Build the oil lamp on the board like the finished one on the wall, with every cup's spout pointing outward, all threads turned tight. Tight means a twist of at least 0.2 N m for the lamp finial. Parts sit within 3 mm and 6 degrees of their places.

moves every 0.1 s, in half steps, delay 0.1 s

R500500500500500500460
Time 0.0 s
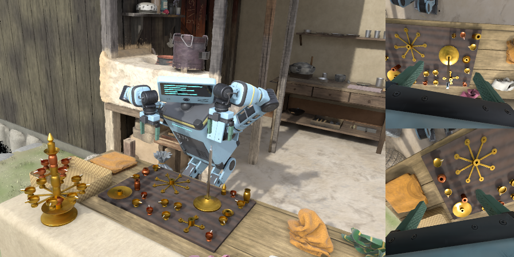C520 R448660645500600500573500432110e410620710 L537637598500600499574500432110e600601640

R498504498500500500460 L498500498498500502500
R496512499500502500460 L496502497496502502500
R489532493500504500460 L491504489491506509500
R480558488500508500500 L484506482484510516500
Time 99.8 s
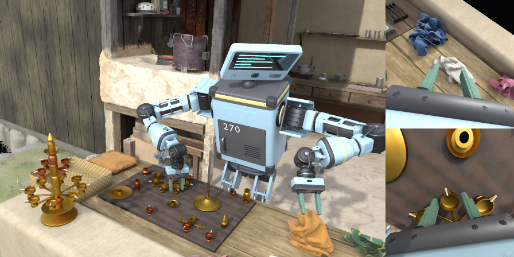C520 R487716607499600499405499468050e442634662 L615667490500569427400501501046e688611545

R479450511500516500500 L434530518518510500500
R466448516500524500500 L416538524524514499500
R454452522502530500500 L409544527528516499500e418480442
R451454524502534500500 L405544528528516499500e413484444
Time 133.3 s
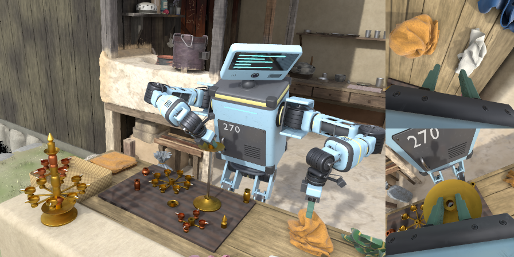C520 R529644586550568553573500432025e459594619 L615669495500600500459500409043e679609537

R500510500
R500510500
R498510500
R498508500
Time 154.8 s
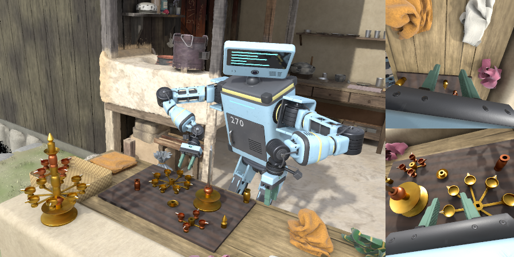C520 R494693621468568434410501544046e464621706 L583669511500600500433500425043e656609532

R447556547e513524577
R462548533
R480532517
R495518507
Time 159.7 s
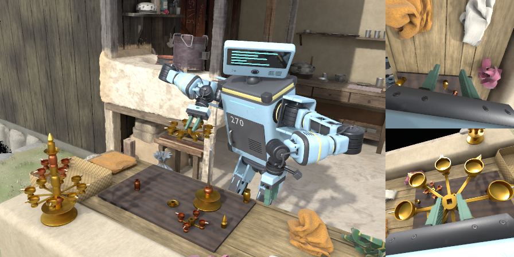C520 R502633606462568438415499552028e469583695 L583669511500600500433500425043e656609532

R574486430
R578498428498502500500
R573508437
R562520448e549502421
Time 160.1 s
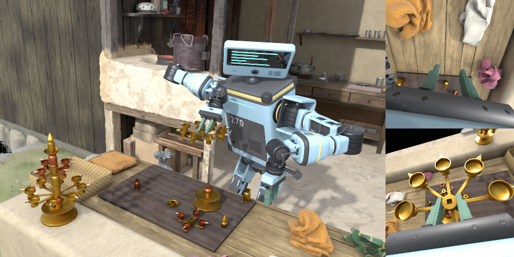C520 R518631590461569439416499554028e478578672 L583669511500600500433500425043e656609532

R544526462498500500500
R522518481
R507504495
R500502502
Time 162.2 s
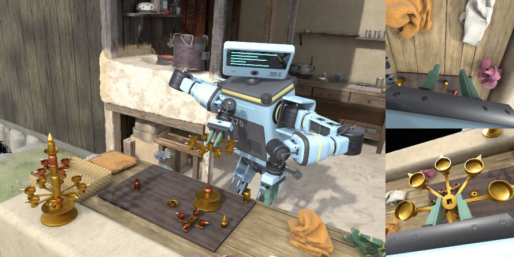C520 R526643583460568439416499554028e486584657 L583669511500600500433500425043e656610532

R500504502
R502504502
R502502500
hold
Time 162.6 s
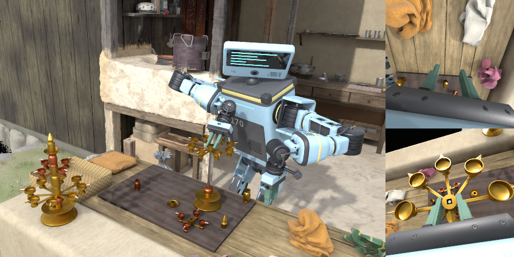C520 R526645583460568439416499554028e486585656 L582669511500600500433500425043e656610532

R500496502
hold
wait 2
R502512502
R502534500
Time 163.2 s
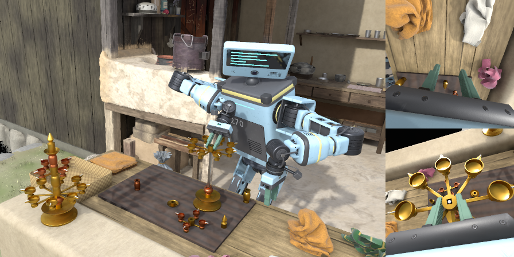C520 R526646583460568439416499554028e486585656 L582669511500600500433500425043e656610532

R500566500
R500590502
R500602502500500500500
R502600502
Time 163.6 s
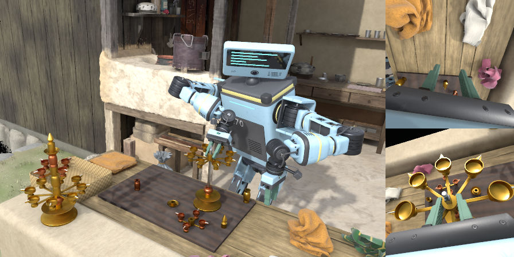C520 R525660583460568439416499554028e486594652 L583669511500600500433500425043e656610532

R502600502
R502598502
R502580502
R502558502
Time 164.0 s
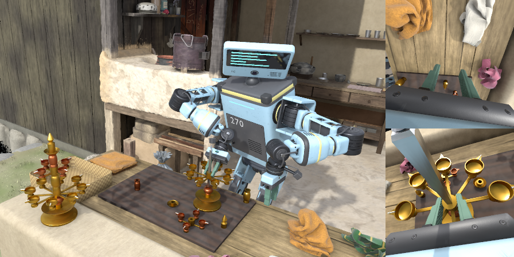C520 R525683582460568439416499555028e488610648 L582669511500600500433500425043e656610532

R502530502
R502510502
hold
R502498502
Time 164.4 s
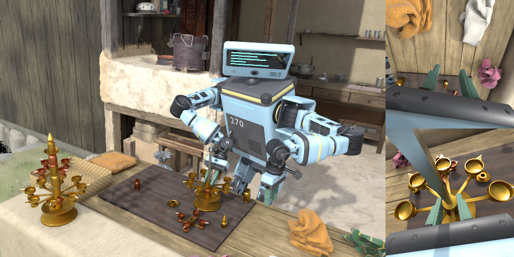C520 R525693582460568439416499555028e489616647 L582669511500600500433500425043e656610532

R502496502
hold
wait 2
R500500500500500498514
hold
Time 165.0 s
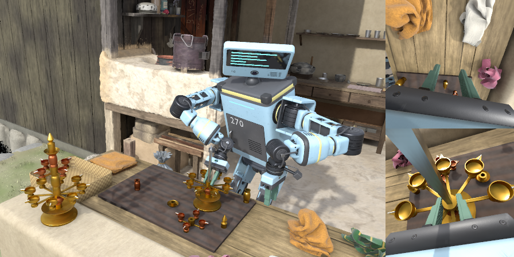C520 R525693583460568439416499555028e489617647 L582669511500600500433500425043e656610532

hold
hold
R502498504
R505492509
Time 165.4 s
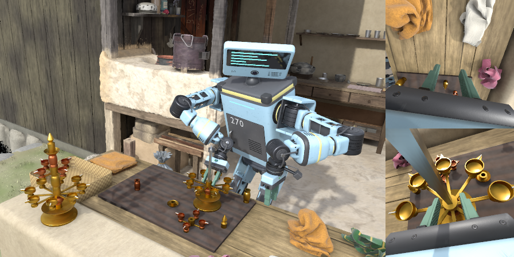C520 R526693582460568439416500555042e489617647 L583669511500600500433500425043e656610532

R513478523e502480500
R525460541
R535446556
R541446568
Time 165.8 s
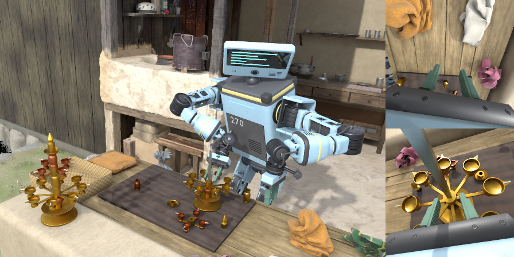C520 R529688587460568439416500554042e489613647 L582669511500600500433500425043e656609532

R542452561500494502511
R540466547500484502500
R538478532500476500500
R535490520500470500500
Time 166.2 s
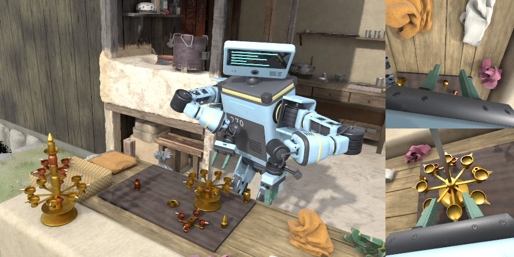C520 R538678600464568437413500549053e489608647 L583669511500600500433500425043e656609532

R534500514500466500500
R535500510500464500500
R535498508500462500500
R535500508500462500500
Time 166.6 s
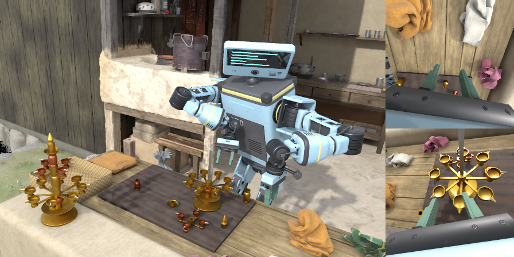C520 R546676604481568429404500526053e488605648 L583669511500600500433500425043e656609532

R537500506500464500500
R538500501500464500500
R538500499500464500500
R538500499500464500500
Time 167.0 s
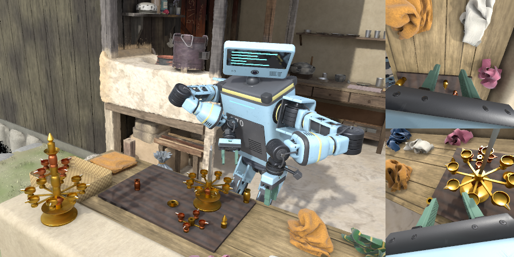C520 R554676605501568427400500498053e487601650 L583669511500600500433500425043e656609532

R540510497502466498500
R543524491502474498500
R546542480500482500500
R551564472
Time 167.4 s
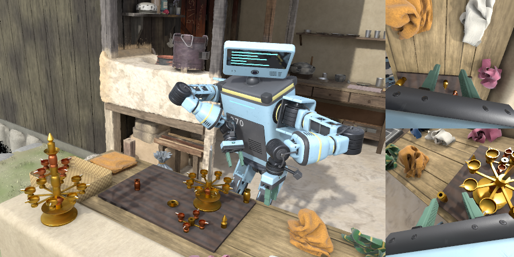C520 R563679604519569430403500474053e488601649 L583669511500600500433500425043e656609532

R551574470
R543572473e533588476
R528558480e514584496
R513536490e501558508
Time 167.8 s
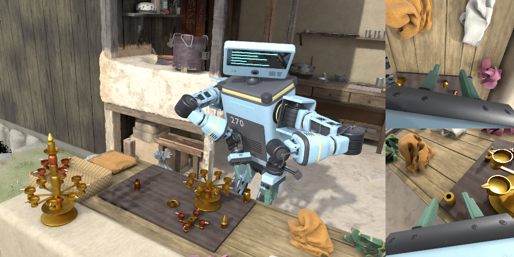C520 R574694597521569430404500471053e497617641 L583669511500600500433500425043e656609532

R504518498e497530508
hold
hold
hold
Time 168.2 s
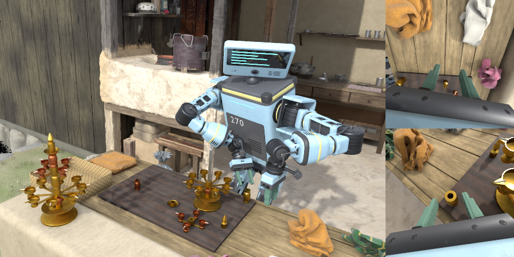C520 R575700596521569430404500470053e497625642 L583669511500600500433500425043e656609532

hold
R500506498
R501514494
R504532487498500500500e499546512
R506550481e502566516
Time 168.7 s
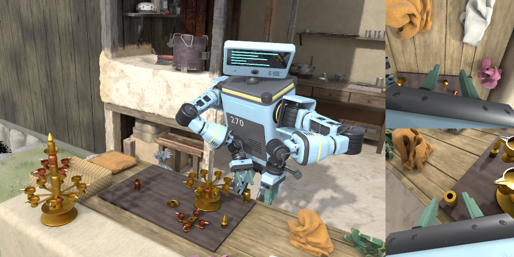C520 R575701595521569430404500471053e497626642 L583669511500600500433500425043e656609532

R506556481e509558511
R506550483e509548511
R503532488e504538514
R501516496e498526514
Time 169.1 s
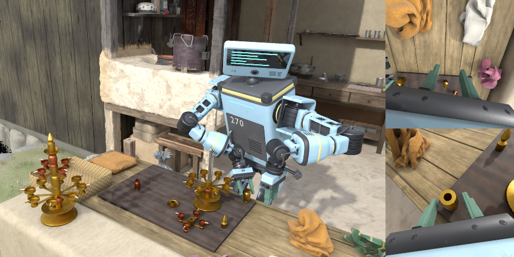C520 R577712591521568430404499470053e499639645 L583669511500600500433500425043e656609532

R500504498
hold
hold
R500500500500500498460
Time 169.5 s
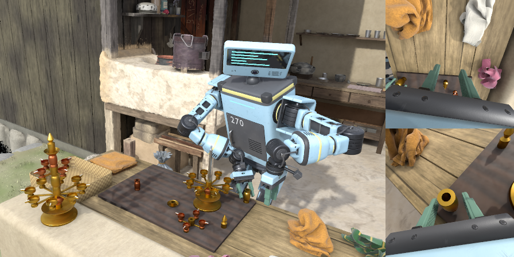C520 R577714590521568430404499471053e499643646 L583669511500600500433500425043e656609532

R500500500500500498460
R500500500500500500460
R500500500500500500466
R500498500
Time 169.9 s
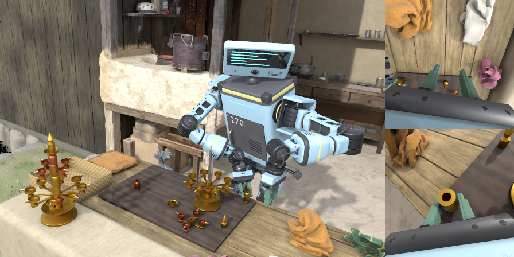C520 R577714590522568430404500470034e499643647 L583669511500600500433500425043e656609532

R500492500500500500500
R498478500
R494448499
R488420499
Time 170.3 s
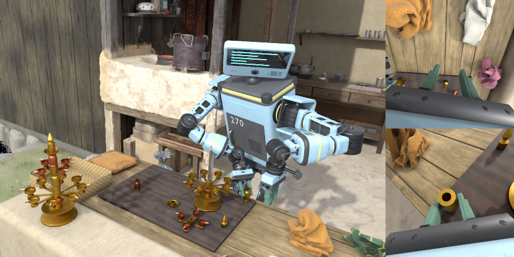C520 R576711590522568430404500471034e498641646 L583669511500600500433500425043e656609532

R484402498
R481394496
R481390496
R481390496
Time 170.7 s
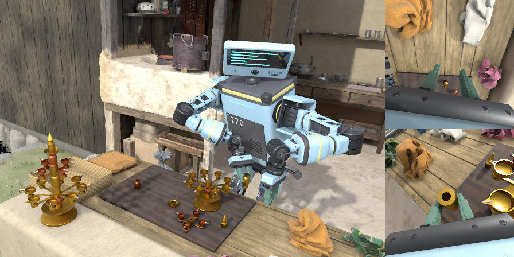C520 R573689590522568430404500471032e493625645 L583669511500600500433500425043e656609532

R481392496
R479392496
R479392496
R479392495
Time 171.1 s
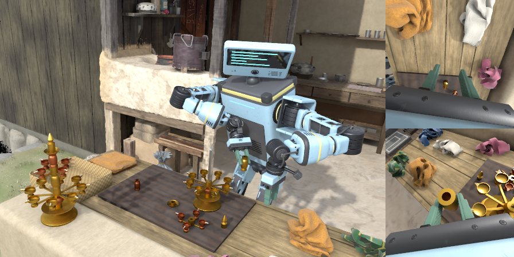C520 R568665589522568430404500471033e488604648 L583669511500600500433500425043e656609532

R479392496
R479392496
R471402493
R459416491
